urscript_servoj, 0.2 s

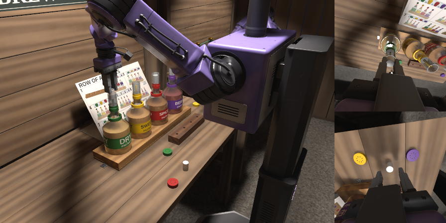R joints 140 59 -1 122 -79 -47 141, 363 -365 71, 0 0 -100, -100 -9 0, 47. L joints 144 33 34 103 -26 -80 65, 498 208 312, 0 0 -100, 6 -100 0, 22. Torso joints 746. Base. Camera -190 795 671, 52 -72 -46, -81 -58 -1
servoj([2.4433, 1.0315, -0.0164, 2.1351, -1.3835, -0.8177, 2.4687]) # right
rq_move(128) # right
servoj([2.5145, 0.5744, 0.5990, 1.7955, -0.4537, -1.3964, 1.1372]) # left
rq_move(196) # left
set_torso([0.746])
set_base([0.000, 0.000, 0.0000])

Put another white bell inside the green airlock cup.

servoj([2.4454, 1.0317, -0.0179, 2.1363, -1.3831, -0.8182, 2.4686]) # right
servoj([2.5007, 0.5779, 0.5982, 1.8038, -0.4762, -1.3761, 1.1383]) # left
rq_move(255) # left
set_base([0.000, 0.000, 0.0004])
